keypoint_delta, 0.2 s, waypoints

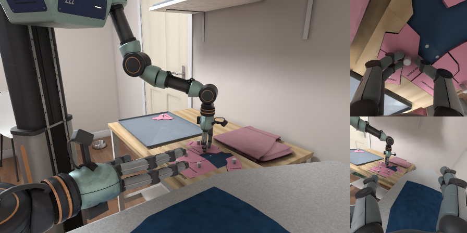R -52 203 384, 64 7 77, 75 -29 -60, 126, tips 0 -75 146, 12 74 147, -12 74 147. L 126 422 914, -2 100 6, -31 5 -95, 21, tips 0 20 145, 12 -18 146, -12 -18 146. Base. Camera 457, 0 30 95, 100 1 0

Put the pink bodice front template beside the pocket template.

R500500500 L499494500499500496502499505t500501500i500500500 B500500500
